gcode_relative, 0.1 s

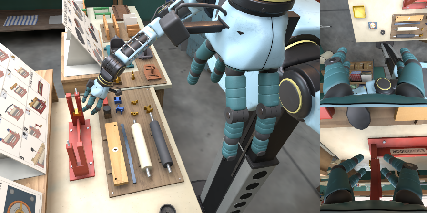R 494 -288 906, 53 2 -85, -2 100 1, 42, tips 19 -29 131, 19 29 131, -19 27 130, -19 -27 131. L 272 281 1418, 0 0 -100, 0 -100 0, 112, tips 19 66 131, 19 -66 131, -19 -66 131, -19 66 131. Base. Camera 418 487 1636, -21 -69 -69, -97 22 7

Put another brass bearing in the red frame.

T1 G91 G1 X-14.6 Y-2.0 Z5.2 A4.3 B2.1 C-7.9 S42.7
T1 M100 (middle) 0.0 1.4 0.9
